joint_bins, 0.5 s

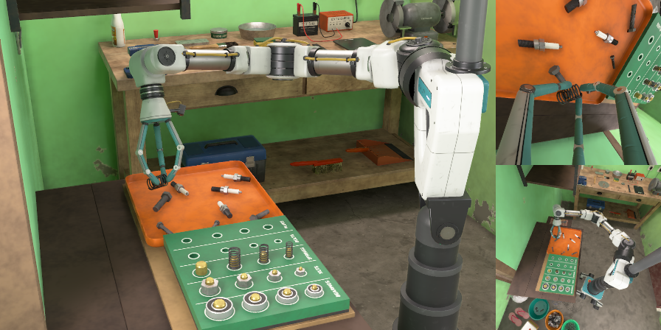R joints 82 38 -71 76 103 -93 -63, 652 -170 100, -15 40 -91, -17 89 42, 24, tips 0 -23 199, 9 5 196, -19 12 199. Torso joints 358. Base. Camera 401 1334 825, 3 -91 -41, -100 -3 -1

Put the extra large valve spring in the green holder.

117 115 137 125 173 141 179 13 128 128 128 128 128 128 128 128 128 127 128 128 128
